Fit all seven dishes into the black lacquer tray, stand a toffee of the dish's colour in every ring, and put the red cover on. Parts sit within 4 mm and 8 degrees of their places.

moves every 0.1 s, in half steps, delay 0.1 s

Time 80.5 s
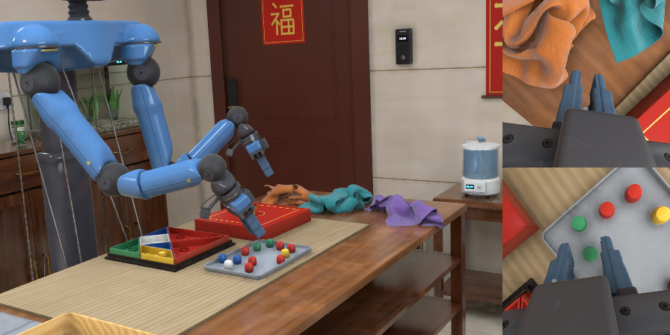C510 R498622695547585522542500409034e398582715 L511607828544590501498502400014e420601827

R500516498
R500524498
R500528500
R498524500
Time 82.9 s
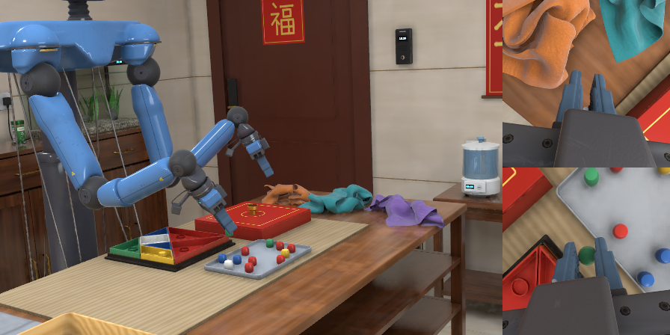C510 R476618695549585520538500408021e383591718 L511607828544590501498502400014e420601827

R392500500500504502500
R392500500500504502500
R390502502500504500500
R392502502502504500500
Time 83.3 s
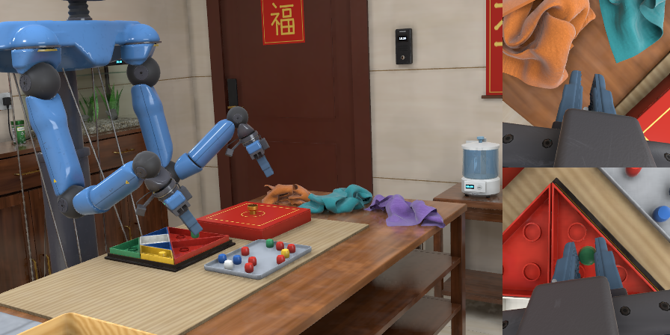C510 R453618696550585518535499406021e365599725 L511607828544590501498502400014e420601827

R392502502502504502500
R392504502500504502500
R394506500500504500500
R400506500500504500500
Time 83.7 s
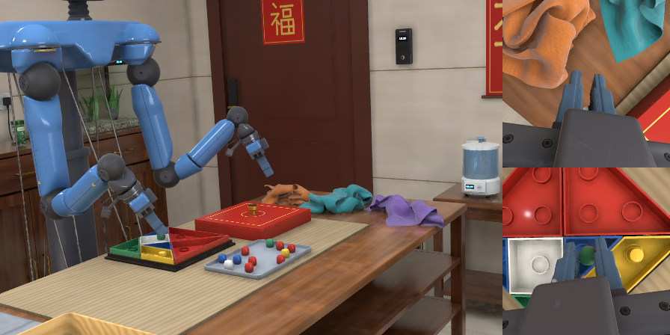C510 R429618696550585517532500405021e349601735 L511607828544590501498502400014e420601827

R412506503
R436506501500502502500
R462504499
R482504500
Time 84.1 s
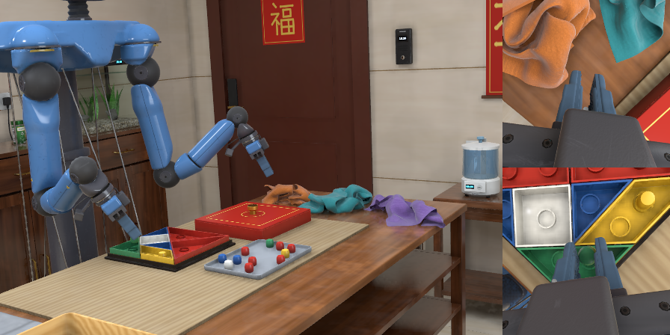C510 R412619696550585515530500405021e339601746 L510607828544590501498502400014e420601827

hold
R500500500
hold
R500500500
R500510500
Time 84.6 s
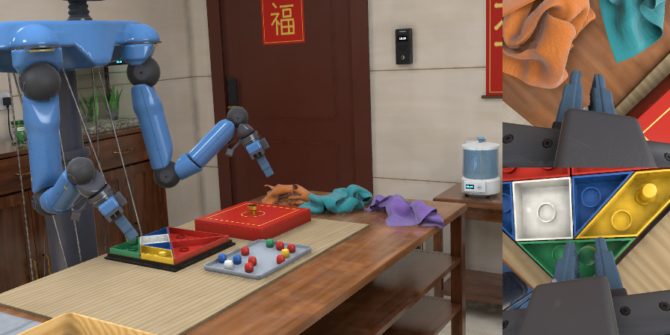C510 R411620697550585516530500405021e339601747 L511607828544590501498502400014e420601827

R500522498
R500530498
R500532500
R498526502
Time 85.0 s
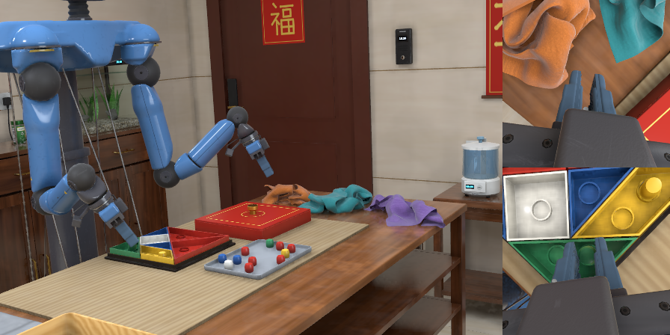C510 R411625696550585516530500405021e338601748 L511607828544590501498502400014e420601827

R498516500500500500510
R500508500500500500508
hold
hold
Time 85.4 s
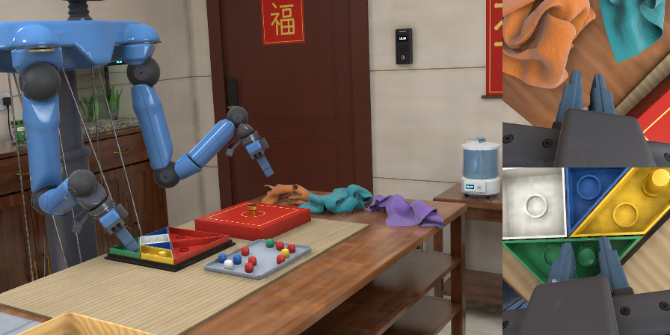C510 R411628696550585516530500405032e337600749 L511607828544590501498502400014e420601827

hold
hold
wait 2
R500486500
R502472500
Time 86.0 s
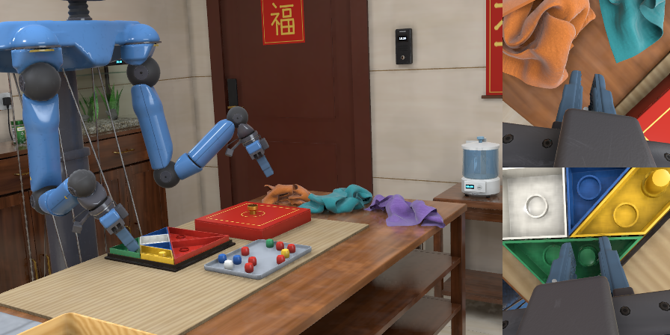C510 R411628696550585516530500405029e337600750 L511607828544590501498502400014e420601827

R510460498
R522456496500502500500
R548468489500506500500
R574488485500510500504
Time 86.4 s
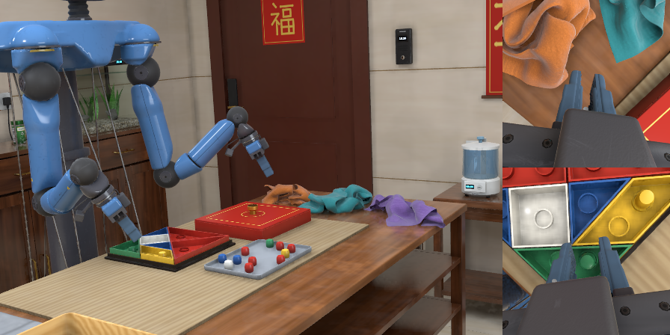C510 R415619696550585515529500404029e339601746 L511607828544590501498502400014e420601827

R592498481500510500500
R602498480500510500500
R604498478500512500500
R604500478500512498500
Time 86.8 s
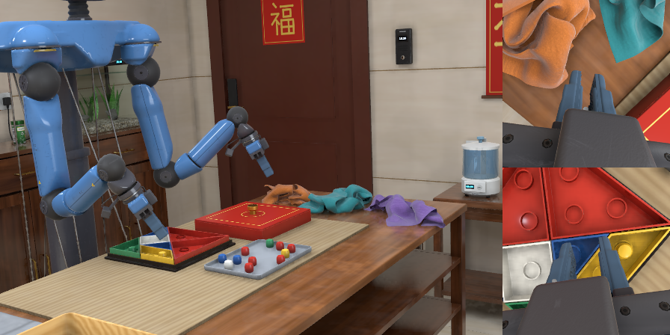C510 R433618692551585512522500403029e349601734 L511607828544590501498502400014e420601827

R604500480500512498500
R606498480500512500500
R606498478500512500500
R604500478500512498500
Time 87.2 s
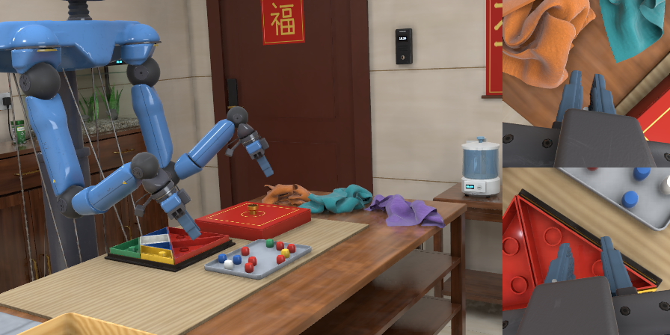C510 R459618687552585507513500401033e364599725 L511607828544590501498502400014e420601827

R604500480500512498500
R604500478498512500500
R604500478498514500500
R604502478500516498500
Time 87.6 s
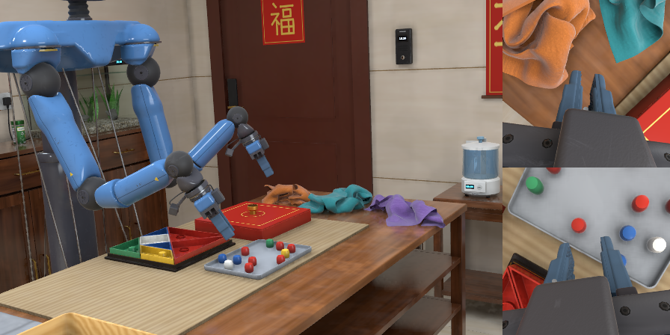C510 R482618682552585502504500400033e382592718 L511607828544590501498502400014e420601827

R602506478500514498500
R600510478498510500500
R594512481498508500500
R582514483500508500500
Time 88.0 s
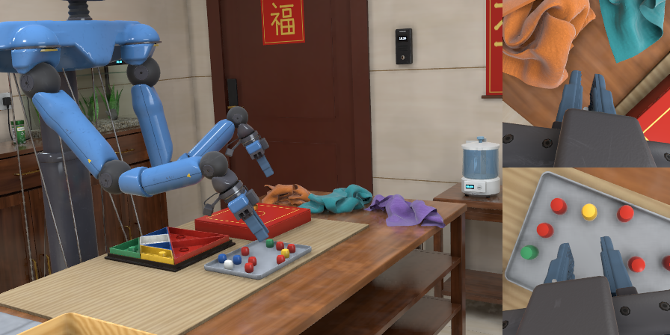C510 R505620677552585497495500400033e399580713 L511607828544590501498502400014e420601827

R558510487500506500500
R534506491498504498500
R514504494
hold
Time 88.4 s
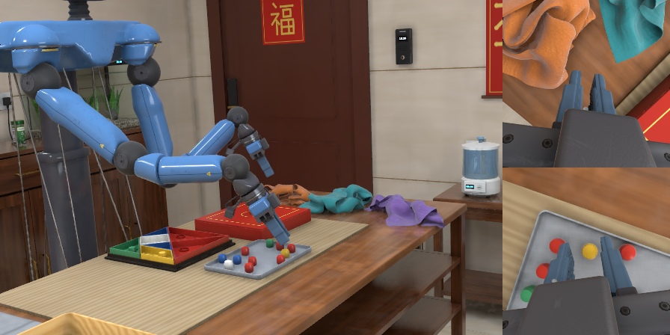C510 R516622675552585495491500400033e412566709 L511607828544590501498502400014e420601827

hold
hold
hold
hold
R500506500
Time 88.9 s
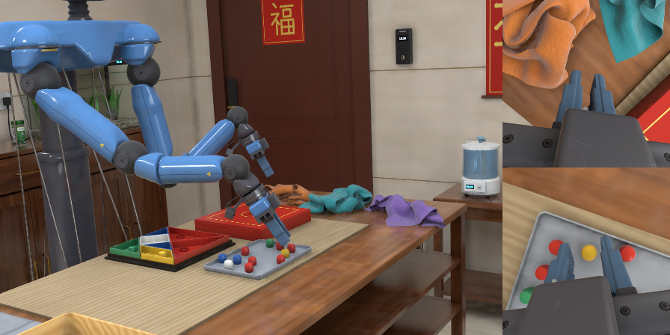C510 R516622675552585495491500400033e412566709 L511607828544590501498502400014e420601827

R500514500
R500522500
R500528500
R500526500
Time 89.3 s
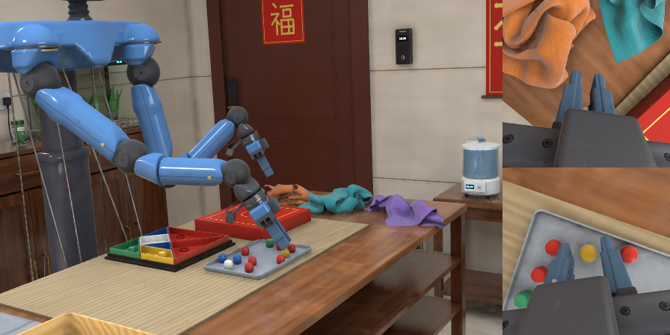C510 R516626675552585495491500400033e413565709 L511607828544590501498502400014e420601827

R500518500
R500508500
hold
hold
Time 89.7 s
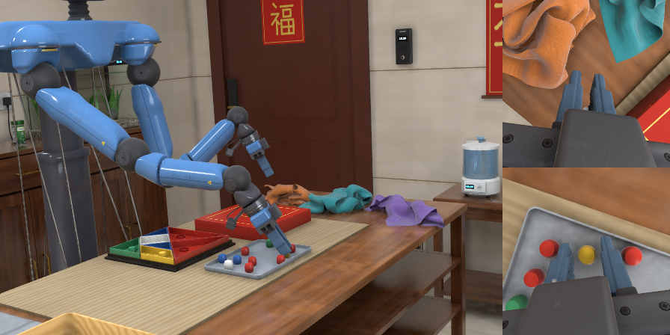C510 R517630675553585495491500400033e413564709 L511607828544590501498502400014e420601827

R500500500500500500466
hold
hold
hold
hold
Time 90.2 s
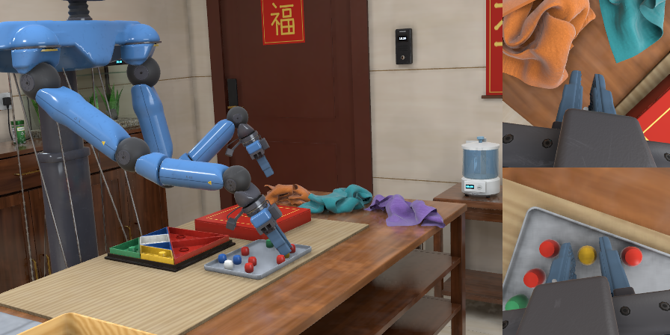C510 R517630675552585495491500400023e414564709 L511607828544590501498502400014e420601827

hold
R498498500
R500488500
R498474500
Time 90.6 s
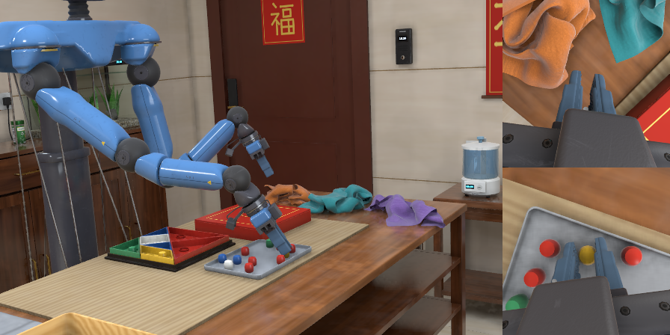C510 R516629675552585495491500400022e413564709 L511607828544590501498502400014e420601827

R492456502
R480446504
R456458505502494500500
R430478509502486500500
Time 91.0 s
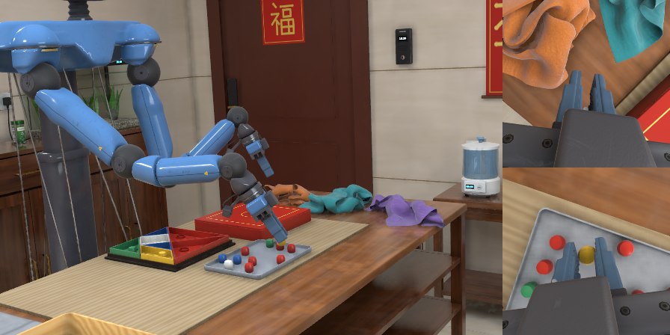C510 R513620675553585495491500400022e410569710 L511607828544590501498502400014e420601827

R410494511500482500500
R400500512500482502500
R396502514500482502500
R396502514500482500500
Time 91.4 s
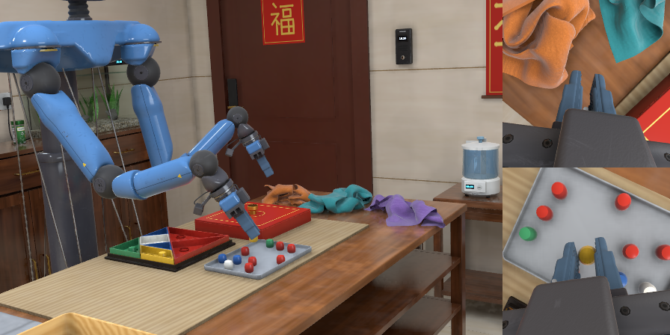C510 R493618678553585502504500400022e395583713 L511607828544590501498502400014e420601827

R394502514500482500500
R394500514502482502500
R394502514502482502500
R396502512500480500500
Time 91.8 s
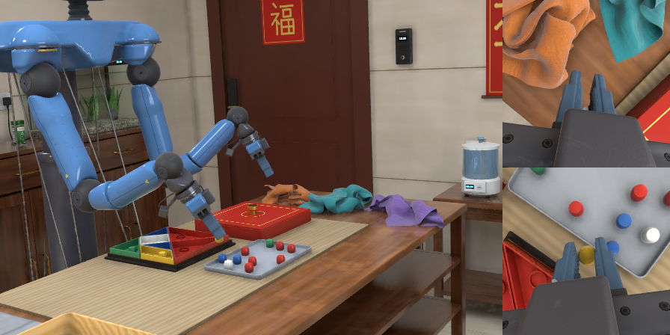C510 R470618681552585508517500401022e378593717 L511607828544590501498502400014e420601827

R396502514500478500500
R396502514500476502500
R396504512502480502500
R396506512502484500500
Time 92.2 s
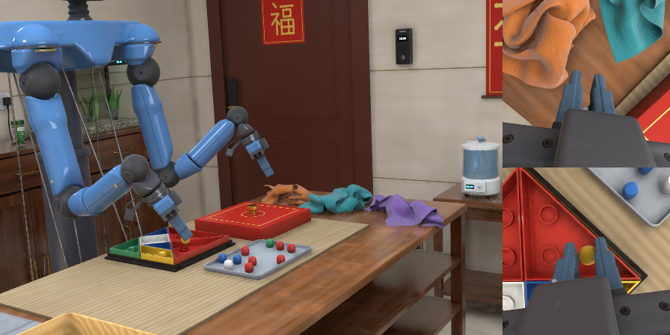C510 R450618684550585515530499405022e364598722 L511607828544590501498502400014e420601827

R404506513500486500500
R416506511500488502500
R440506507500492502500
R464506503500494500500
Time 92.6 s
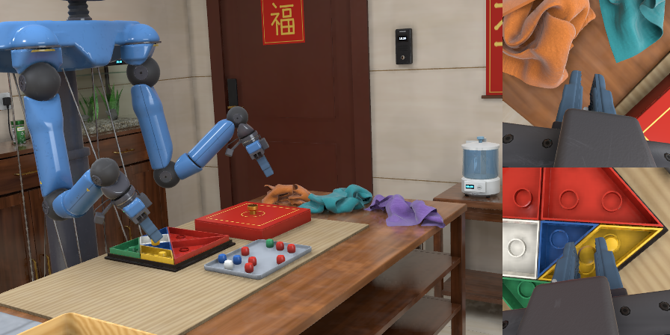C510 R428619687548585521541500409022e353601730 L511607828544590501498502400014e420601827

R484504502
hold
hold
R500510500
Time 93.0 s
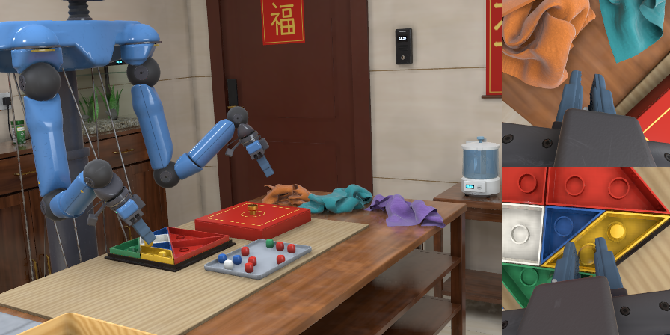C510 R424620687548585522542500409022e350601732 L511607828544590501498502400014e420601827

R498520500
R498528500
R500532500
R500528500
